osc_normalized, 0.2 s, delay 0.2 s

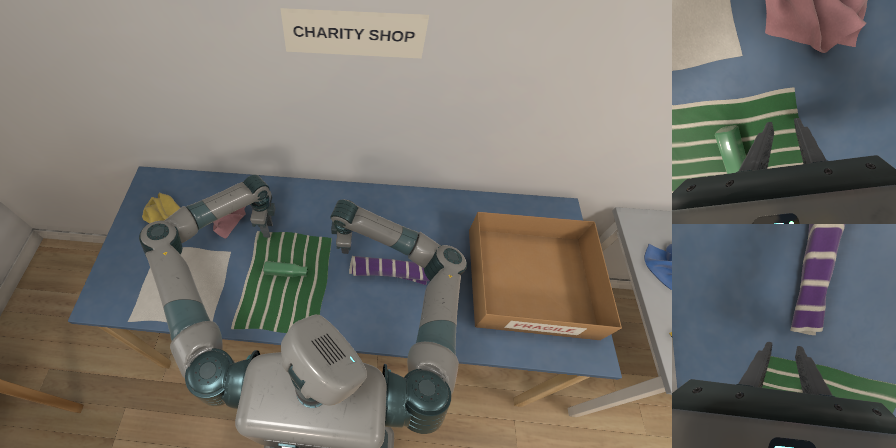R 633 -13 931, 15 -1 -99, -99 -1 -15, 44. L 685 290 902, 0 0 -100, 100 0 0, 39. Base. Camera -100 -79 2245, 53 7 -85, 11 -99 -2

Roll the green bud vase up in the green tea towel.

[0.053, 0.112, -0.014, 0.005, 0.043, 0.000, 0.36, 0.000, 0.000, 0.000, 0.000, 0.000, 0.000, 0.39, 0.000, 0.000, 0.000]
